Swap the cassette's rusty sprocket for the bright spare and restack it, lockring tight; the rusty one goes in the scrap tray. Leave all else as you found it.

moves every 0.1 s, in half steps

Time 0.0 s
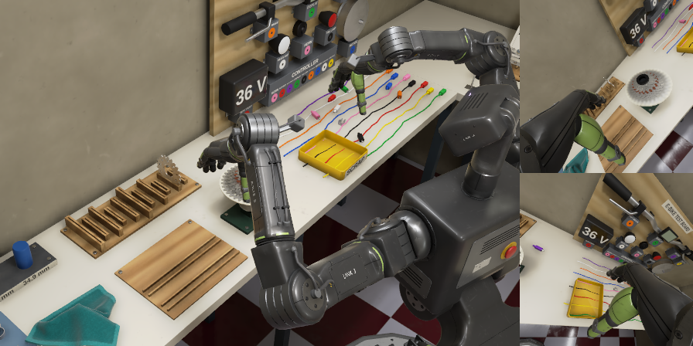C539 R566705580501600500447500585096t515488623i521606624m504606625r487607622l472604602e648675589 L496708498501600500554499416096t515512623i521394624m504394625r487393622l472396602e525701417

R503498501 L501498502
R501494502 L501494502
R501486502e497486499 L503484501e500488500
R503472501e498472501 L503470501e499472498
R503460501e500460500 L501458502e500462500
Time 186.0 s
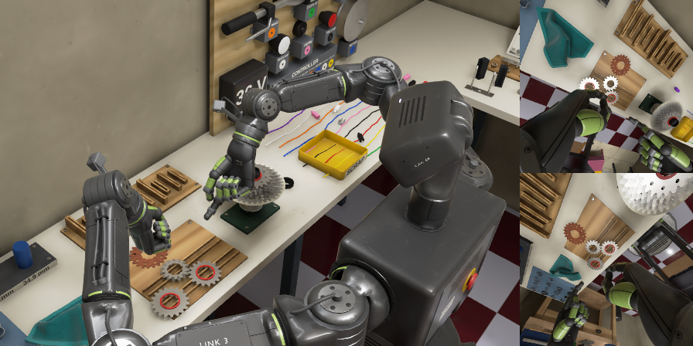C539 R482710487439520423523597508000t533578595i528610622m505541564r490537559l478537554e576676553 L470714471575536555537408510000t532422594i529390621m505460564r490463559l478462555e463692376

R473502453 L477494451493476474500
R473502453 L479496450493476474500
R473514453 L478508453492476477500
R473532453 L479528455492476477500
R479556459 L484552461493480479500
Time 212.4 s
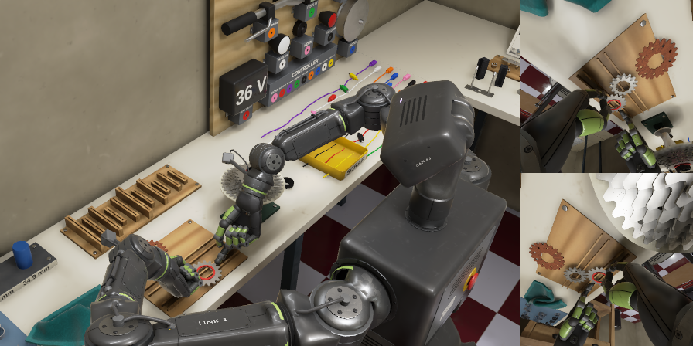C539 R489747490439521424523597509000t533578595i529611621m505541564r490537559l478537554e579695556 L480748478565522573505403525000t532422594i529390621m505460564r490463559l478462555e462685378

R496496493i500499501 L507496505502500499500
R499494494 L507494505i500501500
R500490496i501498501 L506490503
R501488497 L505488502
R501488497i500496502 L504488500i499503501
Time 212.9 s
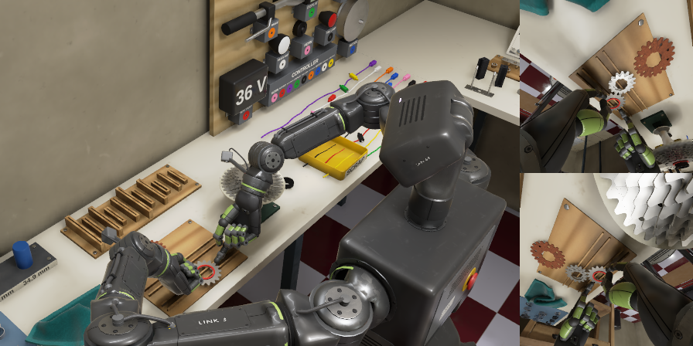C539 R488746490439522423523597509000t533578595i529612620m505541564r490537559l478537554e579694555 L480746478564522573505403524000t532422594i529388620m505460564r490463559l478462555e462685378

hold
Li499504502
Ri500497501 Li500504502
Li500505502
R502490499 L505492502
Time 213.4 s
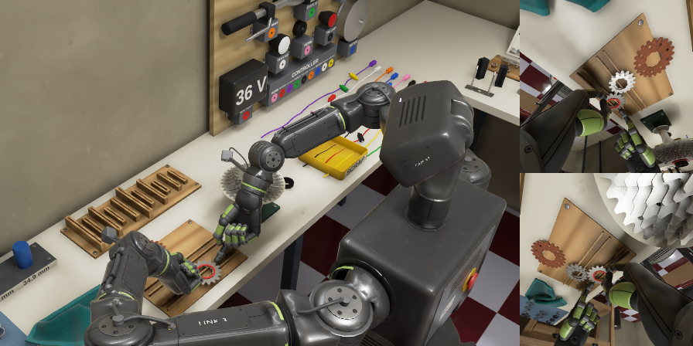C539 R488745490439521423523597509000t533578595i530613621m505541564r490537559l478537554e579694555 L480746478564521573505403524000t532422594i529389621m505460564r490463559l478462555e462685377

R502482499i499495502 L505482502i500505502
R501470497 L505470502
R501456497i499494502 L505456502i499505502
R501444497 L505444502i499505502
R501436497i499494502 L505436502
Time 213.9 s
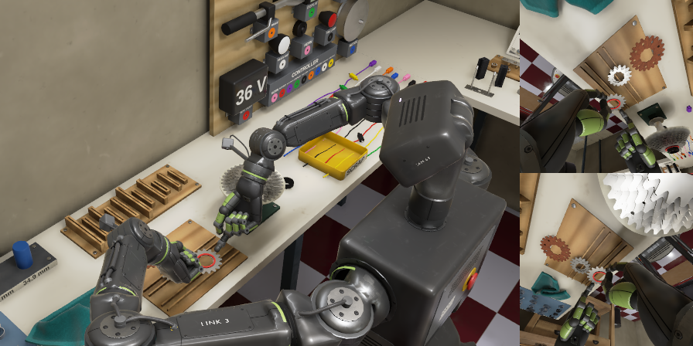C539 R489737490439522424523597509000t533578595i529611621m505541564r490537559l478537554e580690556 L480738478564522573505403524000t532422594i529390621m505460564r490463559l478462555e463682376

R501432497i499493502 L505434502
R502430499 L507430505
R505432506e513468502 L511432512502500499500
R508434516 L516434521
R514442527 L521440532e499472523
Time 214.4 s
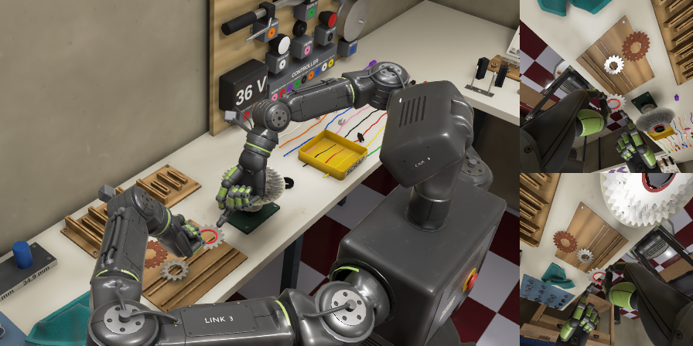C539 R490718493439522424524597509000t533578595i529609621m505541564r490537559l478537554e582681556 L482719480564522574505403525000t532422594i529390621m505460564r490463559l478462555e464676375

R519452540497496504500 L525450543504498498500e497470538
R521462550 L529464555504496498500
R523476553498496501500 L532476560502496499500i500505501
R527486556498496501500 L534484561
R528492558497496504500 L534490561504496498500
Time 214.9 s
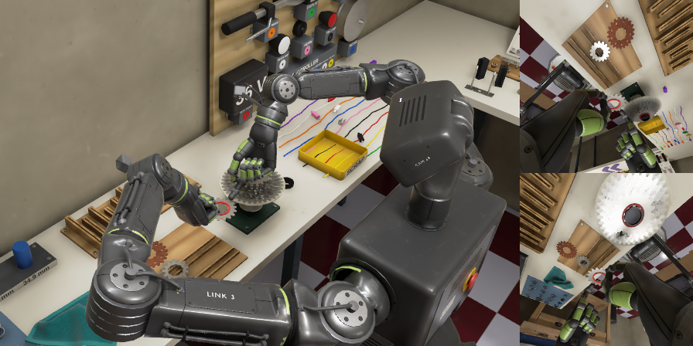C539 R495712506441522422524597509000t533578595i529609621m505541564r490537559l478537554e592681559 L487713493562522575505403525000t532422594i529390621m505460564r490463559l478462555e463669387

R526494559497496504500 L532496562
R525496557498496501500i500496502 L532496562504496498500i499505502
R524496555498496501500 L532496562e505486561
R527496556499496503500 L534496561502496499500
R528496558499496503500e524504503 L532496562502496499500
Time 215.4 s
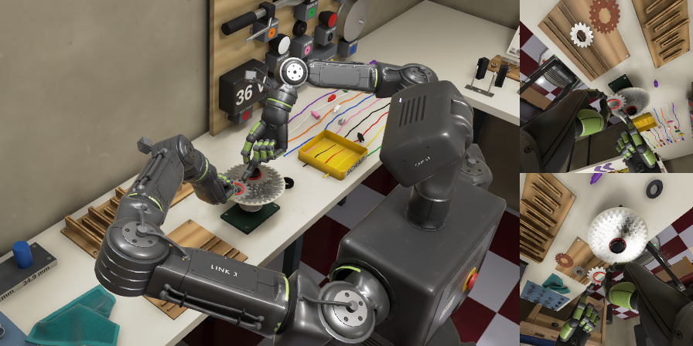C539 R503712523444521420523597510000t533578595i529611621m505541564r490537559l478537554e600684561 L495712510559522577504403525000t532422594i529390621m505460564r490463559l478462555e464665403

R525496557498496501500e519500501 L534496561503496496500
R524496555498496501500 L532496562503496496500
R523496553498496501500i499495501 L532496560502496499500
R523496549497496504500 L531496556
R523502540497496504500 L529502546504498498500
